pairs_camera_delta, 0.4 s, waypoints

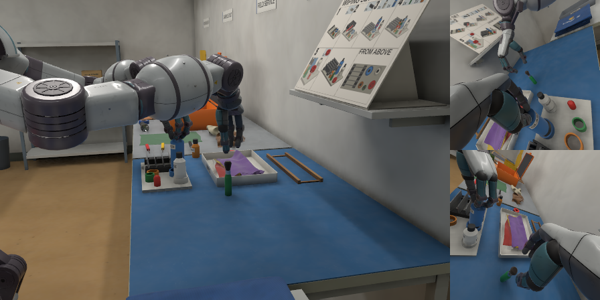R 14 -18 1252, 2 97 25, 31 -25 92, 49, tips 21 23 153, 30 93 155, 6 93 154. L -172 -54 1419, 11 96 25, -83 -5 56, 8, tips 22 -44 152, 30 -70 153, 5 -75 155. Base. Camera 455, -2 -97 -25

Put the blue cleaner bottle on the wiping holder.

R: position x=+0 y=+0 z=+0 grip=-1 thumb thumb_x=+0 thumb_y=+0 thumb_z=+0 index index_x=+0 index_y=+0 index_z=+0 middle middle_x=+0 middle_y=+0 middle_z=+0 | L: position x=+0 y=+1 z=+1 rotation rx=+0.1 ry=+0.0 rz=-0.1 grip=-8 thumb thumb_x=+1 thumb_y=-19 thumb_z=-7 index index_x=-1 index_y=+8 index_z=-3 middle middle_x=+1 middle_y=+13 middle_z=-6 | base forward=+0 left=+0 turn_left=+0.0
